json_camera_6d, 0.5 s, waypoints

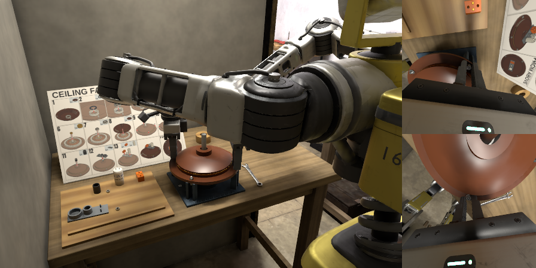R 105 87 876, 1 90 43, -7 -43 90, 13. L -86 60 942, 1 90 43, -7 -42 90, 12. Base. Camera 542, -1 -91 -42
{"right": {"position": [0.105, 0.087, 0.876], "rotation": [-0.998, 0.035, -0.060, -0.069, -0.429, 0.901], "gripper": 0.013}, "left": {"position": [-0.086, 0.060, 0.942], "rotation": [-0.998, 0.039, -0.058, -0.069, -0.425, 0.903], "gripper": 0.012}, "base": [0.000, 0.000, 0.000]}

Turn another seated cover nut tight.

{"right": {"position": [0.104, 0.089, 0.873], "rotation": [-0.772, -0.267, 0.577, 0.635, -0.337, 0.695], "gripper": 0.006}, "left": {"position": [-0.086, 0.058, 0.945], "rotation": [-0.770, -0.263, 0.582, 0.638, -0.335, 0.693], "gripper": 0.006}, "base": [0.000, 0.000, 0.000]}
